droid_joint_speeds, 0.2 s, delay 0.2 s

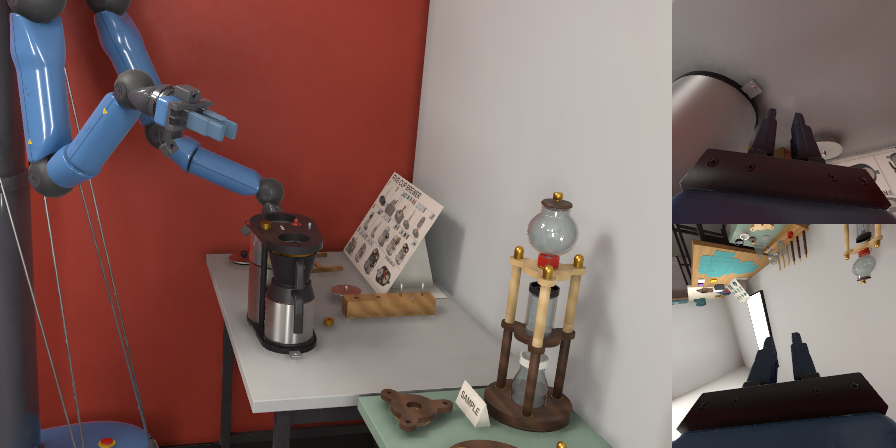R joints 30 -1 138 0 -59 0, 508 -463 546, 85 -49 -21, 50 87 0, 23. L joints -7 19 54 6 -58 -22, 571 135 69, 24 -11 -97, 45 90 1, 23. Torso joints 845. Base. Camera 757 -1817 781, -3 96 -28, 100 5 7

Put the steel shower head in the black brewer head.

[0.00, 0.01, -0.02, 0.00, 0.00, 0.00, 0.75, 0.00, 0.02, -0.03, 0.00, 0.01, 0.00, 0.75, 0.000, 0.087, 0.028, 0.00]
